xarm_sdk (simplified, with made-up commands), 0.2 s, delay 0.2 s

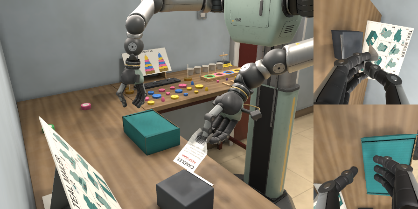R 657 -153 156, 14 -2 -99, -98 12 -14, 33, tips 0 -26 145, 23 24 147, 0 25 146, -23 25 147. L 670 306 195, 82 6 -58, 57 4 82, 0, tips 0 6 144, 23 1 145, 0 -7 147, -23 2 145. Base. Camera 1156 790 566, -51 -77 -37, -82 57 -5
right.set_servo_cartesian([657.3, -153.1, 155.9, -171.8, 0.0, -96.8])
right.set_gripper_position(225)
right.move_thumb(0.0, -26.1, 144.5)
right.move_index(23.0, 24.4, 146.5)
right.move_middle(0.0, 25.0, 146.4)
right.move_ring(-23.0, 24.8, 146.7)
left.set_servo_cartesian([670.0, 305.7, 195.0, 125.2, -0.1, 93.8])
left.set_gripper_position(0)
left.move_thumb(0.0, 6.3, 143.7)
left.move_index(23.0, 0.7, 144.5)
left.move_middle(0.0, -7.1, 147.5)
left.move_ring(-23.0, 2.3, 144.5)
base.move(0.0, 0.0, 0.0)

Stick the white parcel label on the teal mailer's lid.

right.set_servo_cartesian([657.6, -153.1, 155.6, -171.9, 0.0, -96.8])
right.set_gripper_position(226)
right.move_thumb(0.0, -26.8, 145.1)
right.move_index(23.0, 24.2, 146.5)
right.move_middle(0.0, 25.5, 146.3)
right.move_ring(-23.0, 24.5, 146.6)
left.set_servo_cartesian([667.2, 305.2, 203.7, 125.3, -0.1, 93.8])
left.move_thumb(0.0, 0.0, 140.7)
left.move_index(23.0, 1.4, 144.4)
left.move_middle(0.0, 3.9, 142.5)
left.move_ring(-23.0, 2.6, 144.5)
base.move(0.0, -0.1, 0.0)
